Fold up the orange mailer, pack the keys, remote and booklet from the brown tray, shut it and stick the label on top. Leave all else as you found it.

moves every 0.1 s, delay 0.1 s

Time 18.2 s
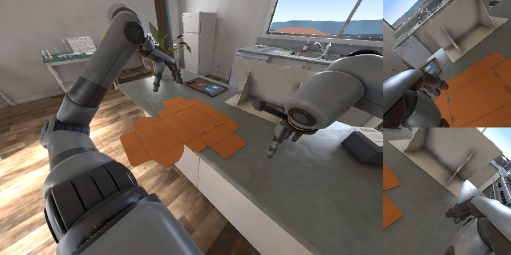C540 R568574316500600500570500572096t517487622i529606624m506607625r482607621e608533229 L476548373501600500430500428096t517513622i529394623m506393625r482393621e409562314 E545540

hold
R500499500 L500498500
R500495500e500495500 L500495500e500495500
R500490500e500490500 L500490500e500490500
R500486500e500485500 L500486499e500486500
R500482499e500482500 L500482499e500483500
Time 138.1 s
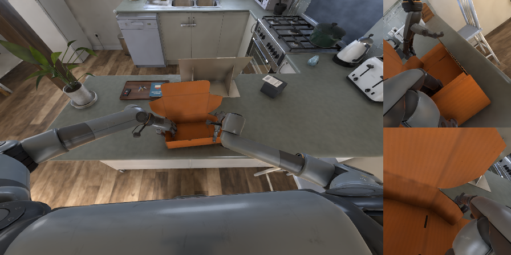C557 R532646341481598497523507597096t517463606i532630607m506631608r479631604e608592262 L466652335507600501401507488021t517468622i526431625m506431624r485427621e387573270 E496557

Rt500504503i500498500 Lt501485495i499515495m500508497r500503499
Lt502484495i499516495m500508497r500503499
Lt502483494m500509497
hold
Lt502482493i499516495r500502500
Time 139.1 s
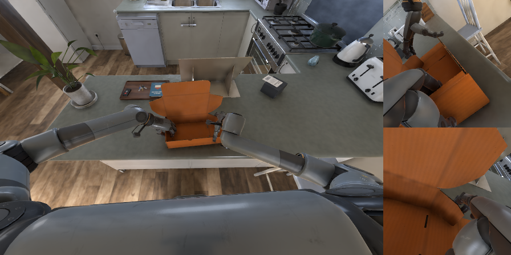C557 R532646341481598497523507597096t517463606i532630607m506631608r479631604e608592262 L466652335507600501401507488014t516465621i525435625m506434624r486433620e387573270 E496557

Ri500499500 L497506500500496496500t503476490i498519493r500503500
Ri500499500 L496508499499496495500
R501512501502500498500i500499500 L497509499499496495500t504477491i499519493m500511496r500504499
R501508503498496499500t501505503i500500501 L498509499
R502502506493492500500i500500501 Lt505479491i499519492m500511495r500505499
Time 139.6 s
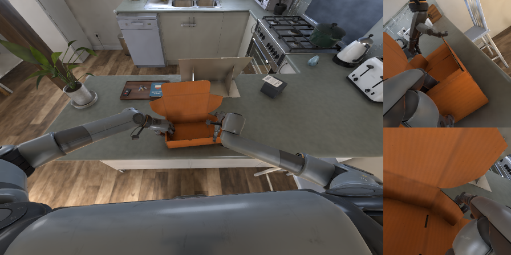C557 R532646341481598496522508597096t517463606i532630606m506631608r479631604e608592263 L465653335513599502403513482007t515460620i525438624m506436624r486434620e386574267 E496557

R504496509490491501500t500504503
R509490512488493502500
R518488514490496502500t499498499 Lt505478490i499519492m500511495r500505499
R525488513493497501500t499496497
R527487507499494499500 Lr500506498
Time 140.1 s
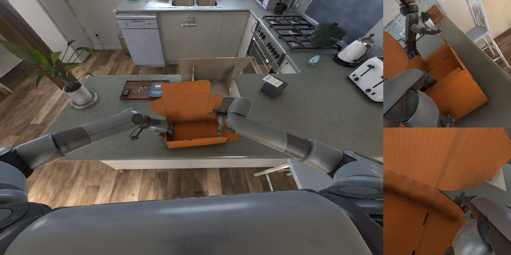C557 R537642344480595475510527596096t518467609i532630607m506631608r479631604e610585269 L465653334514599502403514481004t516459619i525440624m506438623r486436620e385574266 E496557

R525484500504491498500e519475489
R518483492507488498500i500500499
R510483486509486498500
R506482484509486498500
R506482484508486498500
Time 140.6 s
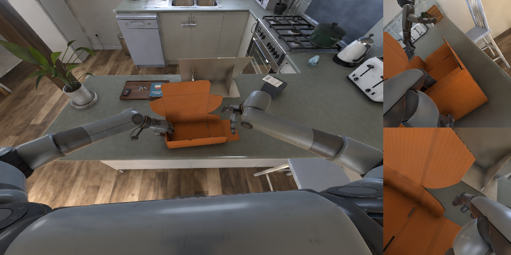C557 R548634342487597480492520598096t517464607i532629606m506631608r479631604e619572263 L465654334514599502403514481003t516459619i525441623m506439623r486437620e385574266 E496557

R507483485508486498500
R506484486508487498500 Lt506479491
R503491492504492499500
hold
R500501502
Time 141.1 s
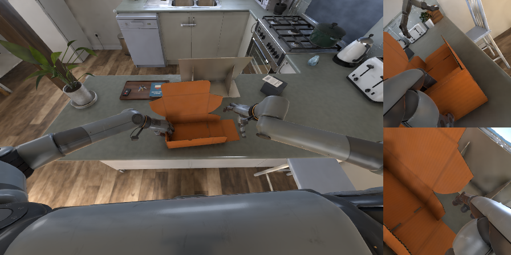C557 R551625335494599492470506595096t517464607i532630606m506631608r479631604e626558254 L465654334514599502403514481003t516459620i525441623m506439623r486437620e386574266 E496557

hold
Rt501500500
Rt515511508i500503499m500502500
Rt549542510i500504498m500507500r500503499
Rt565580495i501510493m500516498r499508497
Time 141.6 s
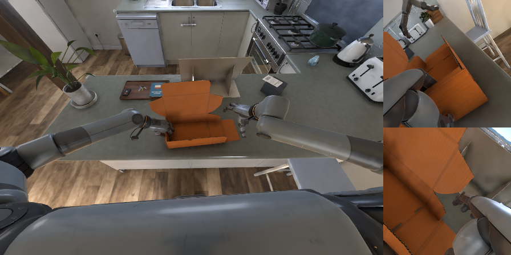C557 R551625335494599491470507595096t520465608i532630606m506631608r479631604e626558254 L465654334514599502403514482003t516459620i525441623m506439623r486437620e386574266 E496557

Rt546607471m500519493r499509496
Rt499602459m500511496r499507496
Rt480565469i500504496
Rt481527487i500502498 Lt506480491r500506498
Rt490505501i500497504m500489510r500498502
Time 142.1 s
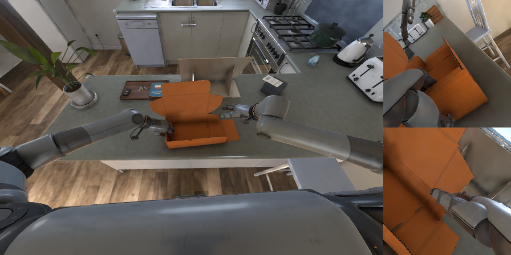C557 R551625335494599491470507595037t574593578i533641598m506651603r478641599e626558254 L465654334514599502403514482003t516459620i525441623m506439623r486437620e386574266 E496557

Rt490495511i498488512m500442523r503474517
Rt484488516i497475520m500399497r507421513
Rt476482515i497474518m500405455r508400473
Rt478485509i498480511m500447441r506426446
Rt485490504i499490505
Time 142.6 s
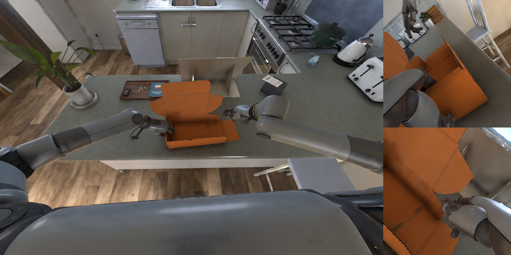C557 R551625335494599491470507595000t551588591i531620616m506553605r486565612e626558254 L465654334514599502403514482003t516459620i525441623m506439623r486437620e386574266 E496557

Rt493495501
Rm500500496r500500494
R495501499501499499500t499499499r500501495
R477501490502496499500t499499500 Lt506481492m500510495r500506498
R459502481503493499500
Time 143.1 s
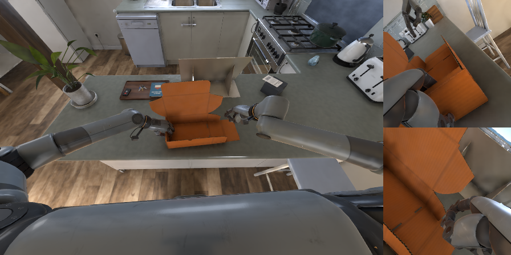C557 R550625334495600492470506595000t536578594i530610621m506540565r487537562e626559254 L465654334514599502403514482003t516460620i525441623m506439622r486437620e386574266 E496557

R451502477503492498500
R450502477503492498500
R450502477503491499500
R450502478503491499500e473545512
R452503480503493499500e468544513
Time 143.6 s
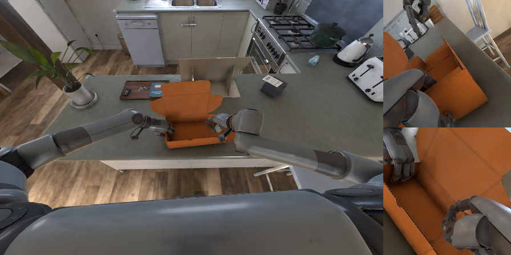C557 R525626322498600497456502590000t535577594i530610621m506540565r487538559e618578260 L465654334514599502403514482003t517460620i525441623m506439622r486438620e386574266 E496557

R452503482502494499500
R452504486501496499500
R454504491501498500500
R455504494
R456505495500499500500
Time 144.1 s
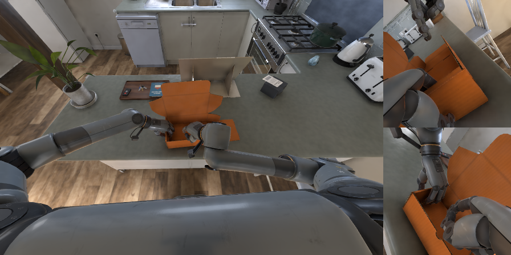C557 R499627313501600501448499586000t535577594i530610621m506540565r487538559e598598269 L465654334514599502403514482003t517460620i525441623m506439622r486438620e386574266 E496557

R459508497
R466512499e471508512
R481517501
R494520503
R500518502
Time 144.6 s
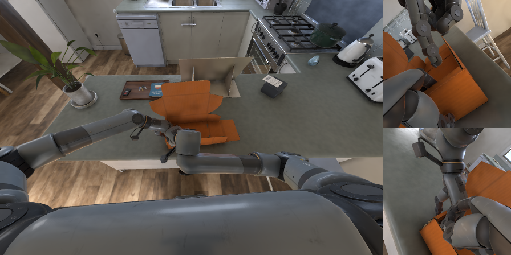C557 R480633311501600501447500585000t535577594i530610621m506540565r487538559e581604276 L465654334514599502403514482003t517460620i525441623m506439622r486438620e386574266 E496557

R501513501
R502512501
R503514502
R504516503 Lt505480492i499516493r500506497
R505519504
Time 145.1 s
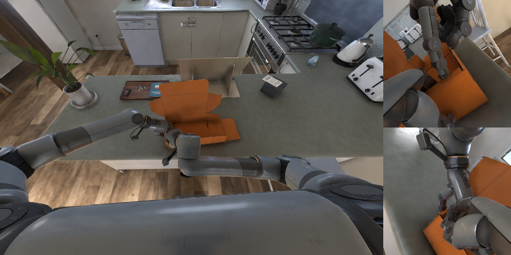C557 R479638312498600504447496585000t535577594i530613620m506540565r487538559e582605275 L465654335513599503403514482003t517460620i525442623m506440622r486438619e385575267 E496557

R506521504i500496502
R506522504i499493503
Ri499491503 Lt506476490i499518493m500512495r500505498
Ri499489504
hold
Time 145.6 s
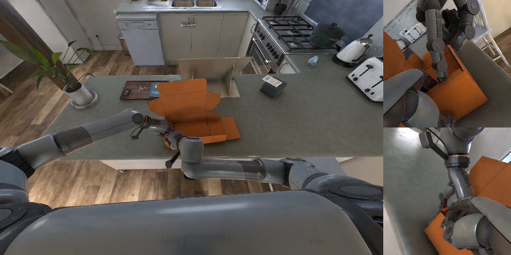C557 R480640312495600507446491584000t535577594i531619617m506540565r487538559e584606273 L464654335513599503403514481003t516461621i525442623m506440622r486439619e385575268 E496557

Ri499488505
R504518505i499486506 Lt505482493i499512495m500508497r500503499
R504521505i498485506 Lt501495498i500504499m500502499r500501500
R505523505i498484506 Lt500501500i500499500m500499500r500499500
R505523506i498482507 Lt500501500i500499500m500499500r500498500
Ri498481507 Lt500501500i500498500m500498500r500498500
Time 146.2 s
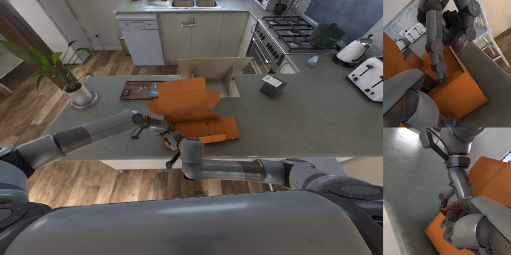C557 R479641312494600508446490584000t535577594i531619616m506540565r487538559e584606272 L464654335513599503403514481006t515463621i525442624m506440623r486438619e385575267 E496557

Ri498480508 Lt501501500i500498500m500498500r500498500
Ri498479508 Lr500499500
Ri498478508 Lm500500499r500501500
Ri498477508 Lm500501500r500503500
Ri498476508 Lm500501500
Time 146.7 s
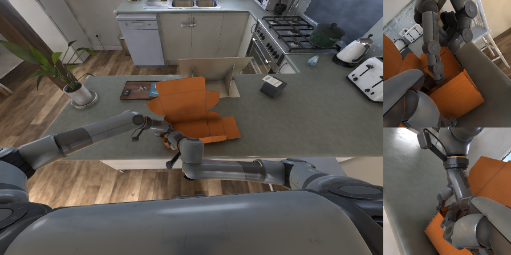C557 R479641312493599508446490584000t535577594i530618617m506540565r487538559e584606272 L465655334514599502403514481010t516465622i525439624m506438623r486436619e385575267 E496557

Ri497475508 Lt500500499
Ri497474508 L499502504
Ri497473508 L499503505
Ri497472507 Lr500501499
Ri497471507
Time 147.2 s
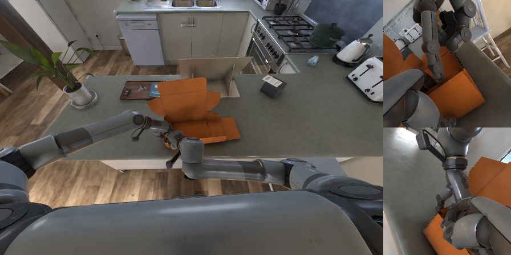C557 R479640313493599508447489584000t535577594i530615619m506540565r487538559e584606272 L465655334514599502403514481010t516465621i525439624m506439623r486438619e386575267 E496557

Ri497471507 Lt500499501r500501499
Ri497470507 Lr500502500
Ri497469507
R505519501i497469507 Lt500507501i501493500m500494501r500495501
R503510500i497468506 Lt500517501i501487500m500488501r499488501
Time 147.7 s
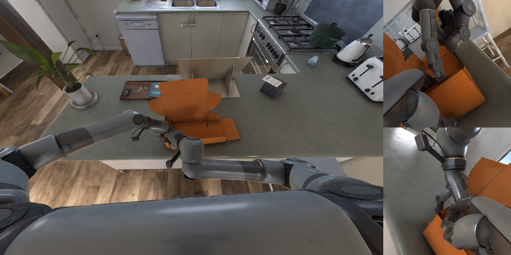C557 R479640313493599508447489584000t535577594i530613619m506540565r487538559e584606272 L465655334514599502403514481010t516465622i525439624m506439623r486439619e386575267 E496557

R500502499 Lt501517501m500488501r499486502
R498494498e487498515 Lt501510501i501492501m500492501
R503486497 Lr500496501e499497501
R513474499i499493501 Lt500502501
R525469504498498499500i501515498 L500496499
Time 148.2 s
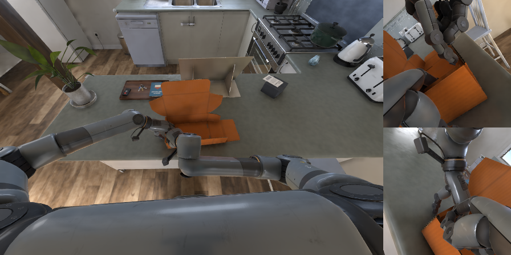C557 R480636311499600503448497585000t535576595i527585625m506540565r487538559e582605274 L465655334514599502403514481038t517480623i526425625m506426624r485425621e386574266 E496557

R537479510499495500500i502519497 L501488499
R546490515500493501500i502517497 L501481500500501501500
R549497517501491503500i501512497 L501480501500502504500
R550501518501490503500i501507498 L500479501500502506500
R551502518501490503500e548453477 L499477501499502507500
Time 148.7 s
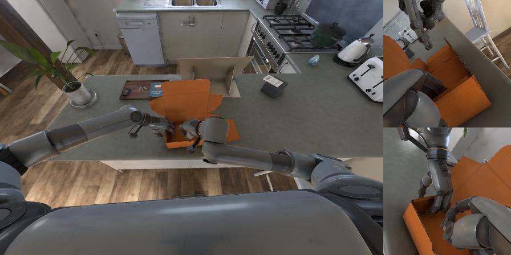C557 R500626318497600502439496579000t535577595i529606622m506540565r487538559e602594269 L465648334511599501402511482040t517482624i526425625m506425624r485425621e384571266 E496557

R550502518501490504500i500502499e540447480 L497476501499502507500
R549503519501490504500 L496476501499501505500
R549504520501490503500 L491479500499500503500
R548506520500491503500 L485486497
R547508521500492504500 L485492497500500501500
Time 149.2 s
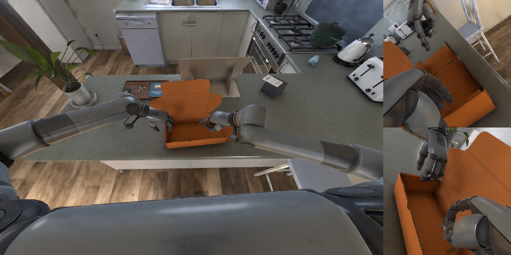C557 R527627328490599503425490566000t535577595i530610621m506540565r487538559e622566259 L462635334501600500401501485040t517482624i526425625m506425624r485425621e382563268 E496557

R543510522500493505500 L492498498
R542513524500494504500e500486505
R542515525500494504500e499506502
R543516524500493505500e497521502
R544516524500492505500e495528504
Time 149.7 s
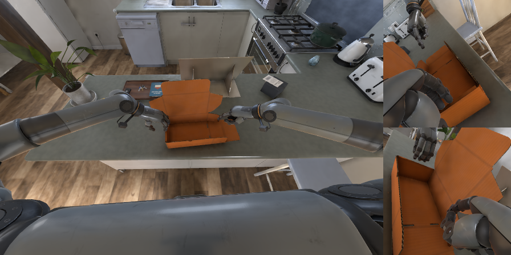C557 R552633341482598502418484555000t535577595i530610621m506540565r487538559e625553260 L458633333500600500401500485040t517482624i526425625m506425624r485425621e381560266 E496557

R539515521500493505500
R522508513500496503500
hold
hold
hold
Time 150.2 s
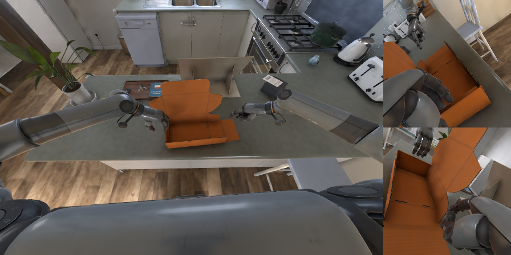C557 R567639350475597501415477548000t535577595i530610621m506540565r487538559e622563262 L458633333500600500401500485040t517482624i526425625m506425624r485425621e380560265 E496557

hold
hold
L501499499
R500500499 L501499498
L500499498
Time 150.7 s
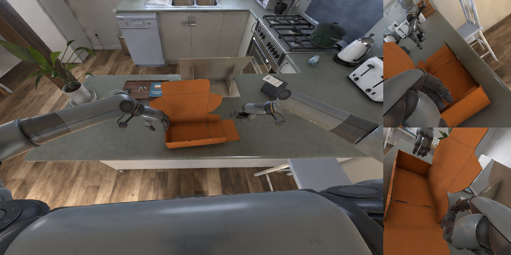C557 R567639350475597501415478548000t535577595i530610621m506540565r487538559e622563262 L458633333500600500401500485040t517482624i526425625m506425624r485425621e380560265 E496557

R500499499
hold
hold
L500506500
L500512500e502503502
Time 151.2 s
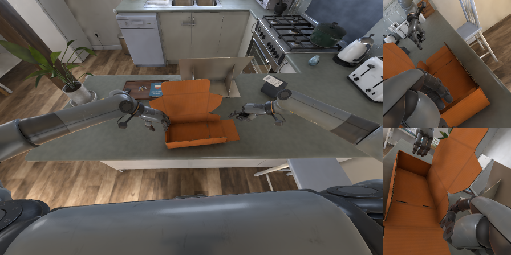C557 R567638350475597501415478548000t535577595i530610621m506540565r487538559e622563262 L459633333500600500401500485040t517482624i526425625m506425624r485425621e380560265 E496557

L500513500e503503504
L500511500
L498513500i500499500
L498516500i500498500m500499500
L497516500
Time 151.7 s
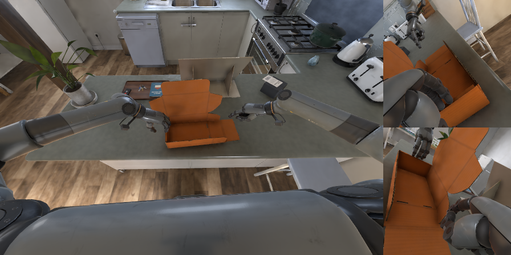C557 R567638350475597501415478548000t535577595i530610621m506540565r487538559e622563263 L459636334501600501401502485039t517482624i526427624m506426624r485425621e381562267 E496557

L496516500i500496501m500497501
Lm500496502
Li500495502m500495502
R500504505500499500500 L496515500499500503500i500494503
R503516519501494500500 Lm500494503
